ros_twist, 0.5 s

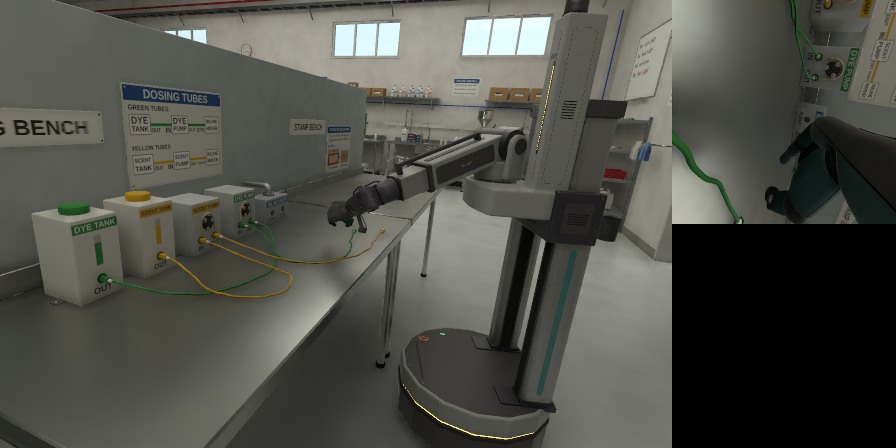R 601 121 65, -8 -81 -59, 100 -6 -5, 15, tips 15 23 122, 15 71 123, 6 36 87, -9 32 78, -19 32 70. Base. Camera 507 1444 443, 8 -96 -27, -99 -10 6

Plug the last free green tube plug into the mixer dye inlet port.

twist: {linear: {x: 0.000, y: -0.001, z: 0.000}, angular: {x: 0.00, y: 0.00, z: 0.00}}
gripper: {position: 0.015}
thumb: {thumb_x: 0.000, thumb_y: 0.000, thumb_z: 0.000}
index: {index_x: 0.000, index_y: 0.000, index_z: 0.000}
middle: {middle_x: 0.000, middle_y: 0.000, middle_z: 0.000}
ring: {ring_x: 0.000, ring_y: 0.000, ring_z: 0.000}
little: {little_x: 0.000, little_y: 0.000, little_z: 0.000}
cmd_vel: {linear: {x: -0.074, y: -0.165}, angular: {z: 0.000}}
